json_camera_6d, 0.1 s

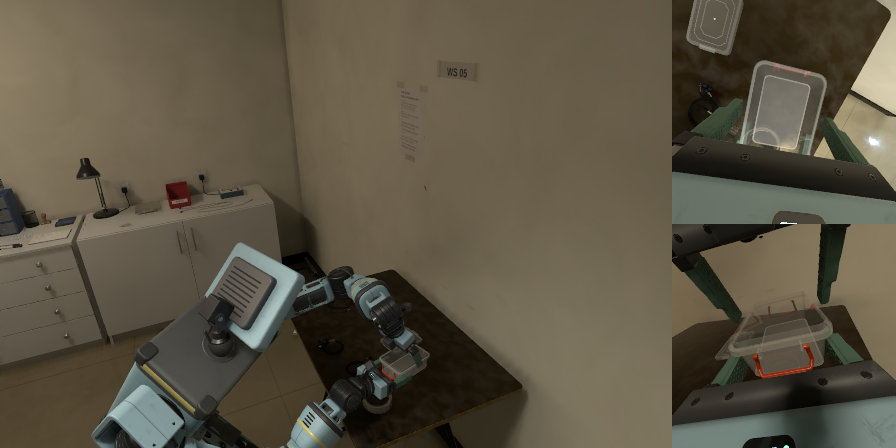R 194 459 1358, 80 -19 56, 60 28 -75, 89. L 219 410 1358, 35 74 57, 60 29 -75, 110. Camera 1084, -7 -92 -39
{"right": {"position": [0.194, 0.459, 1.358], "rotation": [0.014, -0.941, -0.338, 0.596, 0.280, -0.753], "gripper": 0.089}, "left": {"position": [0.219, 0.410, 1.358], "rotation": [0.719, -0.602, 0.347, 0.601, 0.289, -0.745], "gripper": 0.110}}

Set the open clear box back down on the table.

{"right": {"position": [0.194, 0.458, 1.358], "rotation": [0.013, -0.941, -0.338, 0.595, 0.280, -0.754], "gripper": 0.079}, "left": {"position": [0.220, 0.419, 1.362], "rotation": [0.719, -0.602, 0.347, 0.601, 0.288, -0.746], "gripper": 0.110}}
